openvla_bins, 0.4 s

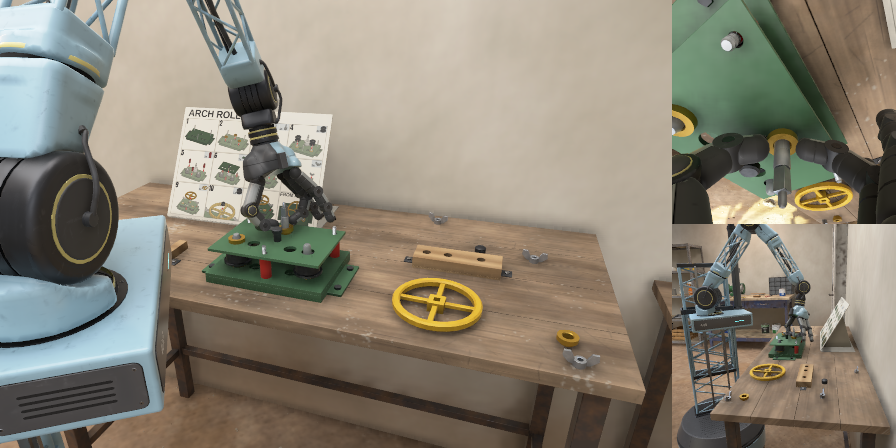R -108 4 1041, 21 96 18, 81 -27 52, 25, tips 0 -26 158, 30 102 174, 0 22 160, -30 95 176. Base. Camera 510, -1 -92 -40

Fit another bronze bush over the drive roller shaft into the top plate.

128 132 130 128 128 128 17 128 128 128 128 128 128 128 128 128 128 128 128 128 128 128
